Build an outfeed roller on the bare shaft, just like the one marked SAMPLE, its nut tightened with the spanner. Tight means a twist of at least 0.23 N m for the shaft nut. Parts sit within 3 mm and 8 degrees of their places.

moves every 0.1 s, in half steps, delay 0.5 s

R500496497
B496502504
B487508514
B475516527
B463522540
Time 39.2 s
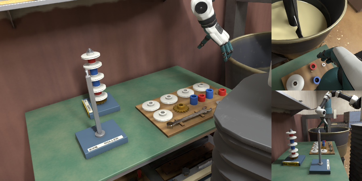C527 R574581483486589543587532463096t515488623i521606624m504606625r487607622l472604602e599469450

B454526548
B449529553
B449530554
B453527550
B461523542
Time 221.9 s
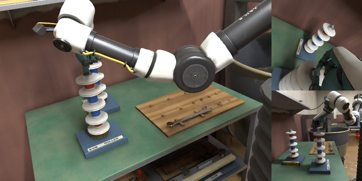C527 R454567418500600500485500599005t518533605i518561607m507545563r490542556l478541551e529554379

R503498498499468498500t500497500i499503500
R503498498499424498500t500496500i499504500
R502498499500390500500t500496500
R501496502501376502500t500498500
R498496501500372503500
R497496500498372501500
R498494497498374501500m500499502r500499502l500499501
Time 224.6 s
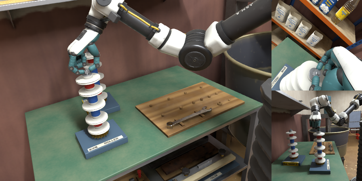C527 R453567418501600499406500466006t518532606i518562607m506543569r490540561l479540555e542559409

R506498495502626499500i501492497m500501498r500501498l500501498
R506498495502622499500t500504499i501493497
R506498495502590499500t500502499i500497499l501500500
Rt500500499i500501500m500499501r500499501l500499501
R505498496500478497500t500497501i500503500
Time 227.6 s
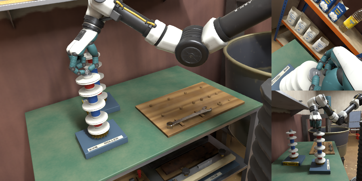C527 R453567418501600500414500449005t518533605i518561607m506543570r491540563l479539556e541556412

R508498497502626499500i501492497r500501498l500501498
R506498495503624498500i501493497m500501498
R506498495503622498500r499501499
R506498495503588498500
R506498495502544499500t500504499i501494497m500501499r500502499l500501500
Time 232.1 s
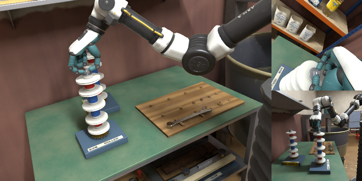C527 R453567418500600500401500484004t517533605i518562607m506543569r490540561l479540555e542560407

R506500495500626497500t500503498i501494497m500501498l500501499
R505498494502614499500t500502499i501496498
R506498495503572498500t500501500i500499500m500500501l500500501
R505498496502520499500t500499500i500501500r500500501l500499501
R503498498499454498500t499496500i499504500
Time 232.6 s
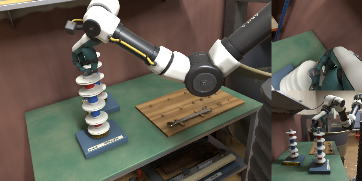C527 R454567418500600499436500577004t518533606i518561607m506543565r490541557l479540552e536562385

R503498500499406498500t499495501i499504500
R503496500500380500500t500497500
R500496500501374502500m500500501r500499501l501500501
R497496500498372501500t500499500i500501500m500500505r500499504l500500503
R496496498498374501500
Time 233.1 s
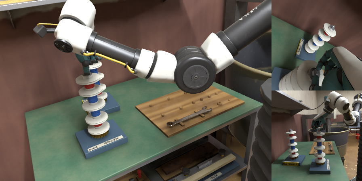C527 R454568418500600500473500596007t518532606i518563607m506544565r490541558l478540553e530556379

R499494498498374501500m500500505r500500503l500500503
R499494496498372501500m500500504r500501503
R499494496498374501500r500501503l500500502
R499494496497376500500m500500503r500501503
R499494496496384501500r500500502l500500502
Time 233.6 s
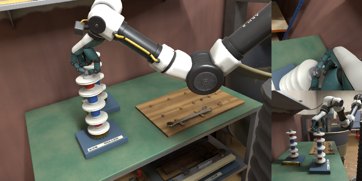C527 R454568418501600500404501529012t517528606i517566608m506543569r490540561l478540555e541563397

R498494497496392501500t500501500i500499500r500500502l501499502
R500494497498422501500t500505500i500495500
R502492496498460501500
hold
R506496498500502500500t500499500i500500499
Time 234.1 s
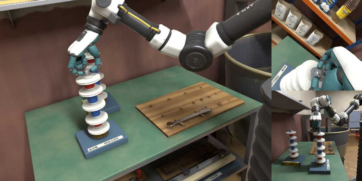C527 R453568418501600501420502440013t517528606i517566608m506543573r490541565l478540558e540555412

R503496498500528500500t500501498i500498498m500500499r500500498l500500499
R504496499500564500500m500500497r500500497l500500497
R504496499500594500500t500502499i500497499l501500497
R506496501500610500500t501503499i501496499m500500497r500500497
R504498499500618500500t501503499m500500497r500500497l501501498
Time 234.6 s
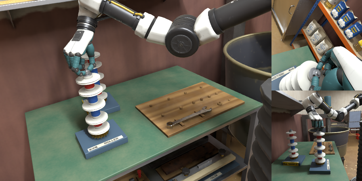C527 R453568418500600500453500412007t517531607i518563608m506543574r490540566l479539559e531543412

R504498499500624500500t501504499i501495498m500500497l500500498
R506498498502626499500i501494498m500500497r499500497l500500498
R506498498502626499500m500500497l500500498
R506498495502626499500t500505498i501492497m500500497r500500497l500501498
R506500495502624499500m500500497r500501497l500501498
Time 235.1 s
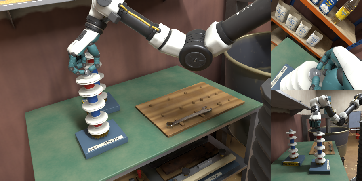C527 R453567418501600500406500466005t518532605i518562607m506543570r491540562l479539556e541558411

R506500495503626498500m500500497l500501498
R506500495502624496500m500501498
R505498494502612496500r500501499l500501499
R506498495502572499500t499505499i501493497m500501499
hold
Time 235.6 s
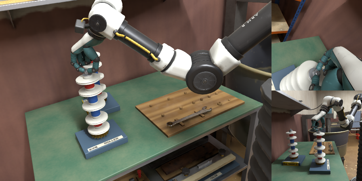C527 R453567418500600499417500556004t518533605i518562608m506543566r490540559l479540553e539564393

Rt499504499m500501499r500501499
Ri501494497
R503496498500500500500t499503499
hold
hold
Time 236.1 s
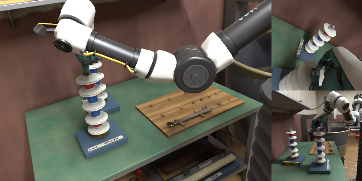C527 R454567418499600500485500599005t518533606i518561608m506545563r490542557l478541551e529554379

hold
hold
R503496498500500500500
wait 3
R503498498500498500500t500502499i501497498
R504500495500488497500t500501500i500499500
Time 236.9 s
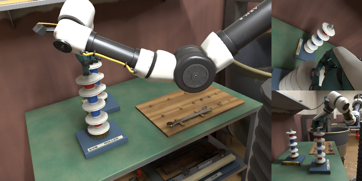C527 R454567418499600500485500599006t518533606i518561608m506545562r490542556l478541551e529554379

R505500496500450497500t500498500i500502500
R503500498499408498500t500496501i500504500
R503498500498382501500t500494502i500504500
R501496502498376501500t500497500
R498494501501376502500
R497494500501374502500
R498496497498374501500t499500500i499500500m500499504r500500503l500500502
R499496496497374500500m500498507r500499504l500499503
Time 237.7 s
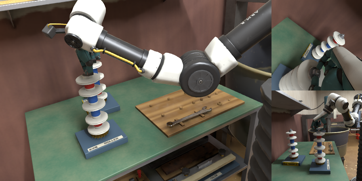C527 R454568418501600499440501580011t518529607i518565608m506545562r490542556l478541551e535561384

R498494497497376500500m500499508r500497504l501498506
R499494498496376501500m500499507r500498505
R499494498496386501500m500500505r500500504l500500503
R500494497496392501500r500500504l500500502
R501492494498418501500t500501500i500499500m500500502r500500503l500499502
